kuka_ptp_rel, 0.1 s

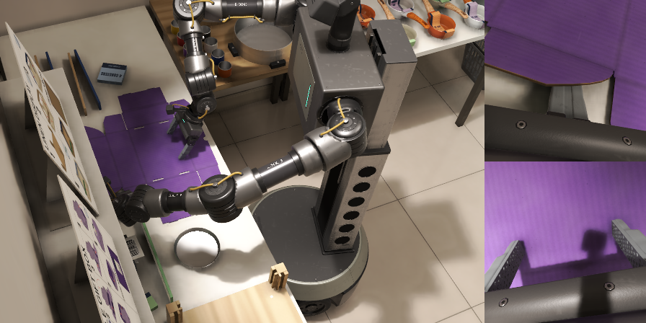R joints 93 8 -121 110 -57 -35 -7, 513 -60 18, 45 12 -89, 26 -97 0, 106. L joints 75 21 -102 45 -26 30 -123, 745 144 19, 32 -68 -66, -93 -36 -8, 0. Torso joints 712. Base. Camera 580 1294 1675, -13 -60 -79, -99 14 6

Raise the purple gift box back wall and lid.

R: PTP_REL {A1 -0.47, A2 -0.04, A3 -0.16, A4 -0.40, A5 0.29, A6 -0.31, A7 -0.34}
R: GRIP(103.0)
L: PTP_REL {A1 -0.03, A2 -0.10, A3 -0.04, A4 -0.26, A5 0.01, A6 0.17, A7 -0.02}
L: GRIP(0.2)
